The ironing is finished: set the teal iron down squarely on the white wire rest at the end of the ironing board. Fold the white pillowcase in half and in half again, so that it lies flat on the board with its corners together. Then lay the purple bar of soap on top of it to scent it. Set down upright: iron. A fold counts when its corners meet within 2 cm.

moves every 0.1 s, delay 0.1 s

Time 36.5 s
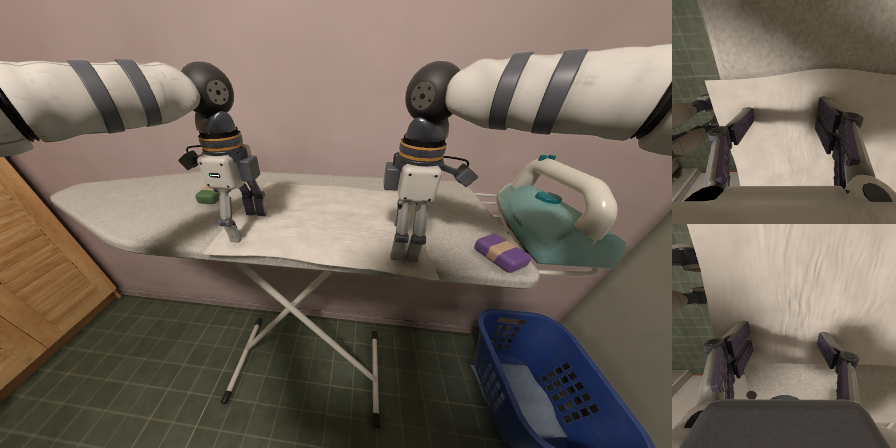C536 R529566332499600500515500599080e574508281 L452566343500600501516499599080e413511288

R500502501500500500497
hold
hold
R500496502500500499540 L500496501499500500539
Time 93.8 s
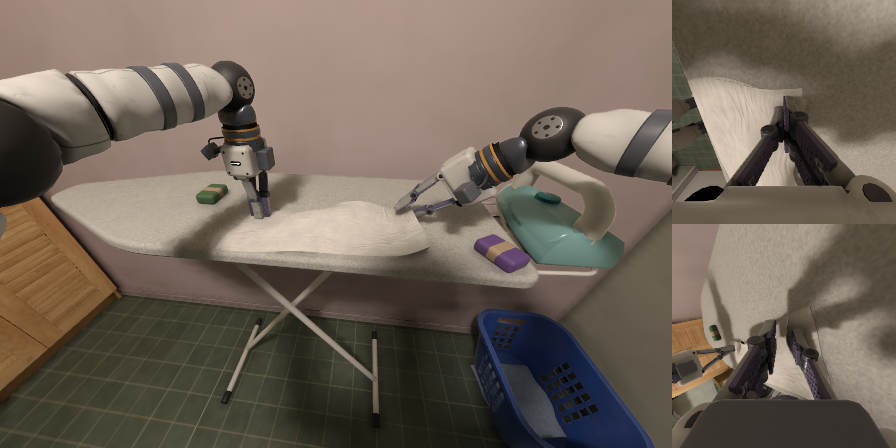C536 R536561350440571537560570462020e601517268 L456565354500600499515501599000e427514294

hold
R500502500
R500504500
R500506500e502505500
R500506500e502507501
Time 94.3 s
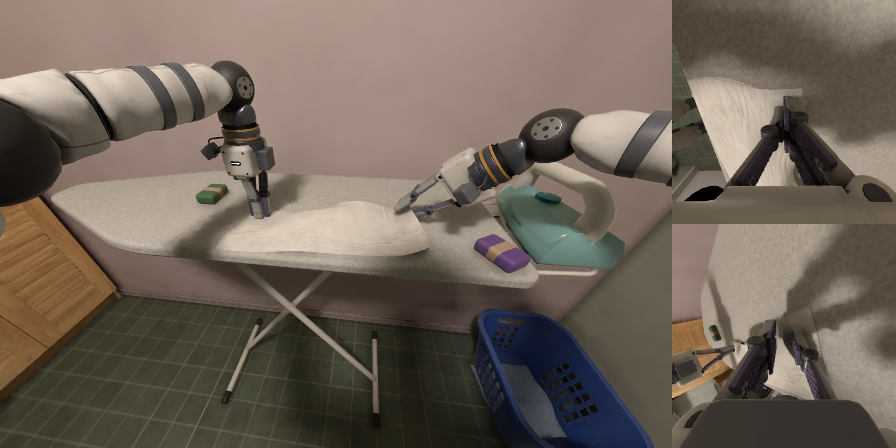C536 R536562350440571537560570462020e601517268 L456565354500600499515501599000e427514294

R500506500e501505501
R500505500 L500502500
R500500501 L500500501
hold
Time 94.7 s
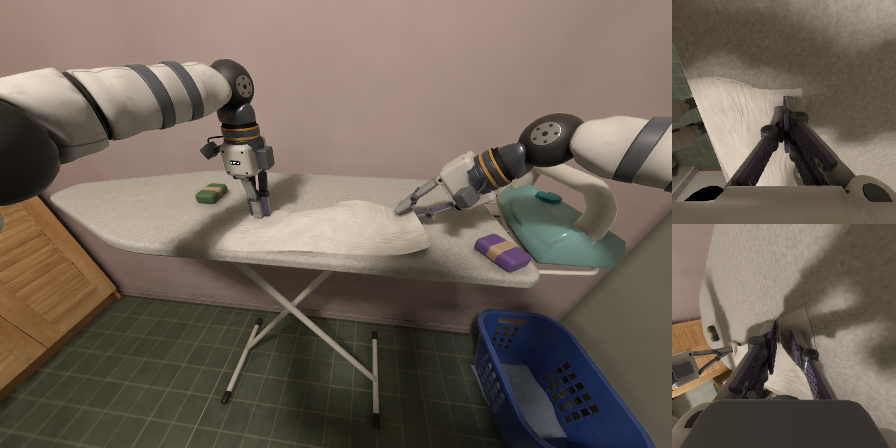C536 R536563349440571537560570462019e601519268 L456565354500600499515501599000e426514294

R499499501
hold
L500501500
hold
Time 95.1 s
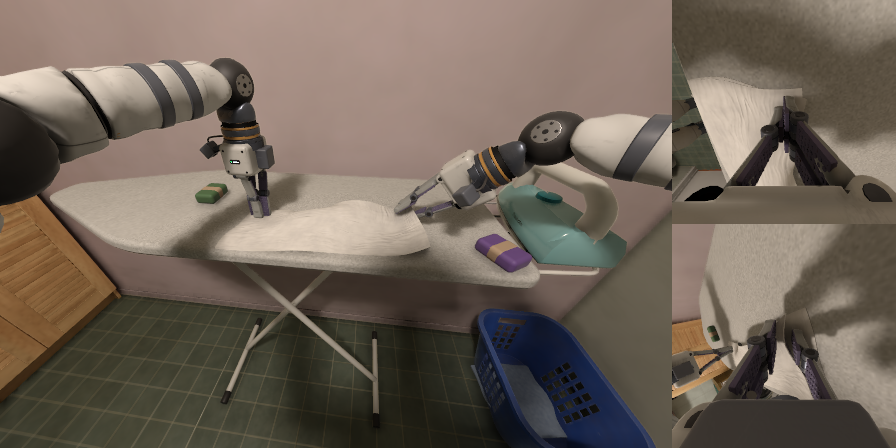C536 R536562350440571537560570462020e601518268 L456565354500600499515501599000e427514294

hold
R500502500 L500502500
L499503501500501499500
R501502500 L498503502
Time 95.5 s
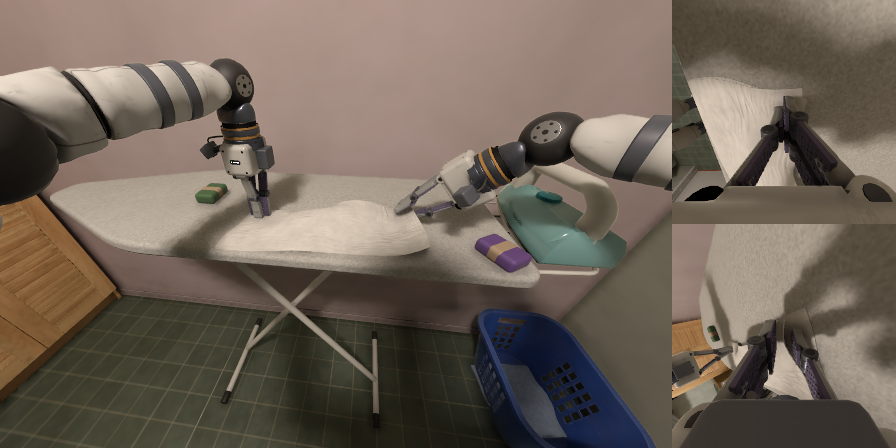C536 R536562350440571537560570462020e601518268 L456565354500600500515501599000e426514294

R503502500 L497503503500500500500
R505501500 L495503504
R506501501 L494503505
R507501501 L493503506
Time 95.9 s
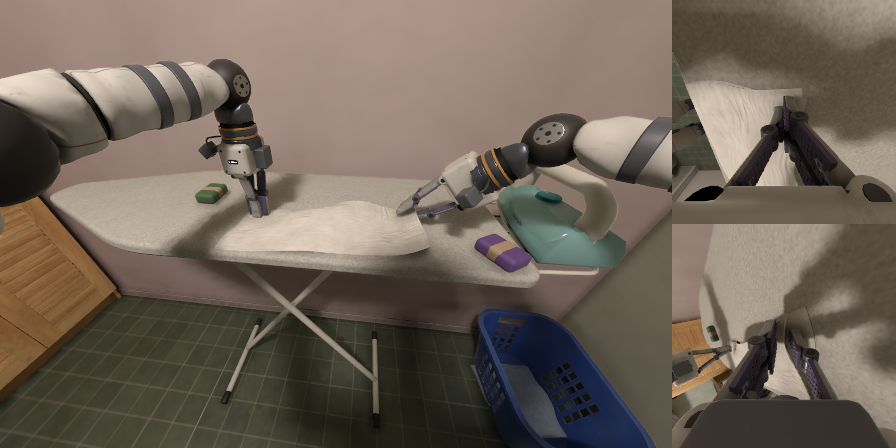C536 R538563349440571537560570462019e602519268 L455565355501600500515500599000e426514294

R508501501 L492503506
R507500500 L492503506
R506500500 L493503505
R504500501 L495503504
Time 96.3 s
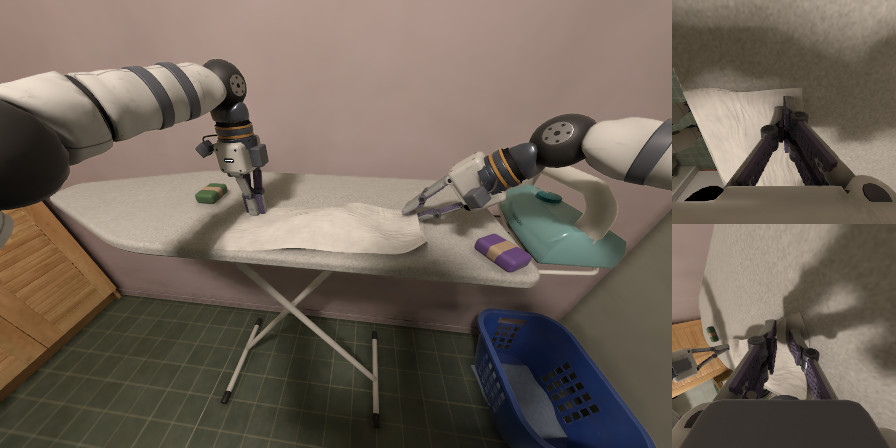C536 R540563349440571537560570462019e603519267 L453565357501600499515500599000e427515295

R503501501 L496503503
hold
hold
hold
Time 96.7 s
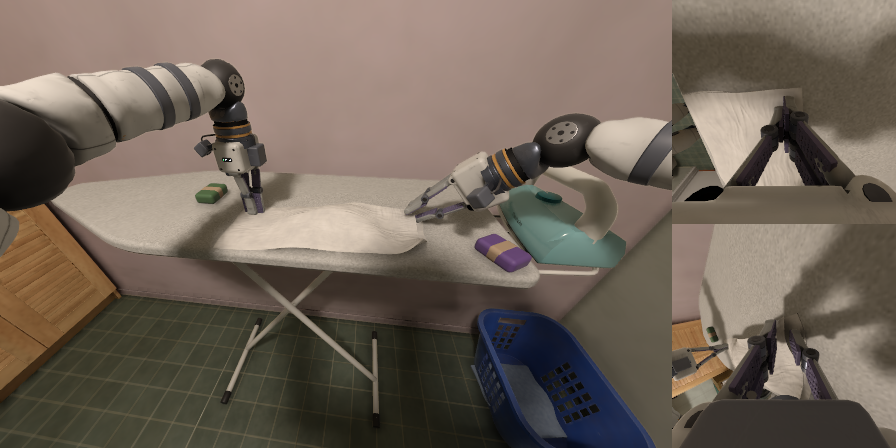C536 R541563349440571537560570462019e603519266 L452565357501600500515500599000e428516295

R499500501500500500480
R497499501
R497500501
R498502501
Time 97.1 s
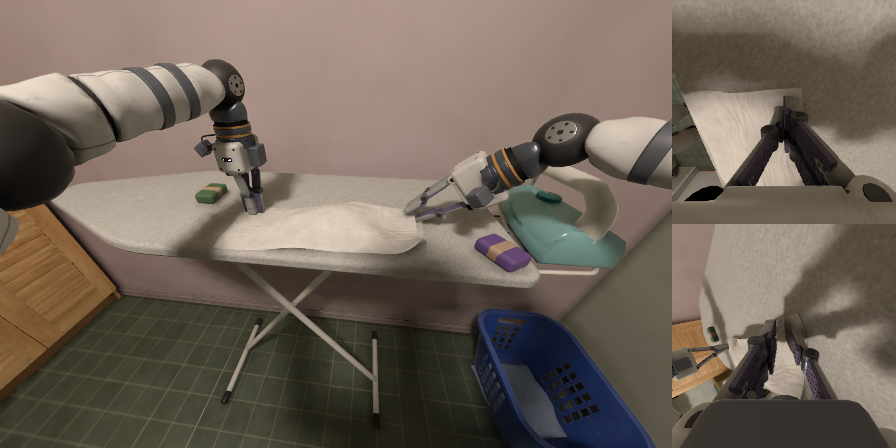C536 R541562349440571537560571462020e603519267 L452565357501600500515500599000e428516295

R499504500
hold
R501503500
hold
